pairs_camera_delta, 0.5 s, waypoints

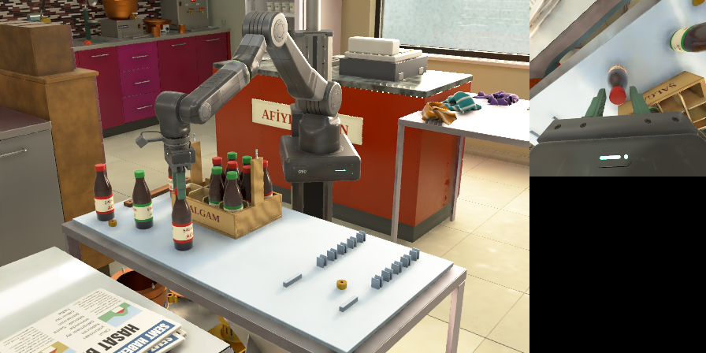R -223 38 1513, 1 94 34, -35 -32 88, 43. Base. Camera 724, -2 -94 -34

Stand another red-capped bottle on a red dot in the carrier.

position x=+0 y=-1 z=+0 rotation rx=+0.1 ry=+0.0 rz=-0.1 grip=-36 | base forward=+0 left=+0 turn_left=+0.0
